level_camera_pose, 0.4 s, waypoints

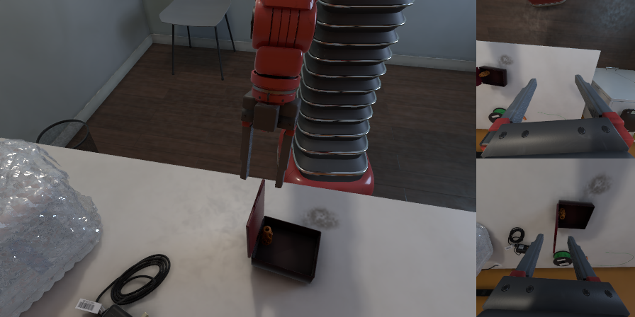R 34 384 297, -9 94 -34, 94 -3 -33, 50. L 443 277 294, 0 100 0, 100 0 -4, 80. Camera 569, -1 75 66, 100 2 0
R509596324491594466594497467050 L611569323500600500600500496080

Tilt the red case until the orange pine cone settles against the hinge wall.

R510587328492594466594497467050 L611569324500600500600500496080
